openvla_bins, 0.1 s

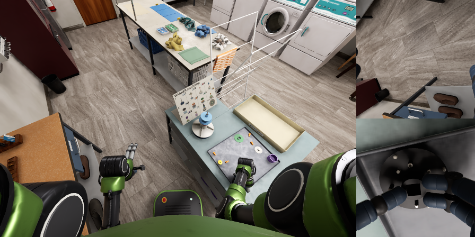R 422 442 936, 1 54 84, -41 -76 50, 16, tips 0 -18 128, 12 15 131, -12 15 131. L -233 215 721, -1 -12 99, 1 99 12, 126, tips 0 75 145, 12 -74 147, -12 -74 147. Base. Camera 1050, 0 -54 -84

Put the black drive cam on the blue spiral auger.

128 128 128 128 128 128 2 128 128 128 128 128 128 128 128 128 128 128 128 128 128 128 255 128 128 128 128 128 128 128 128 128 128 128 128
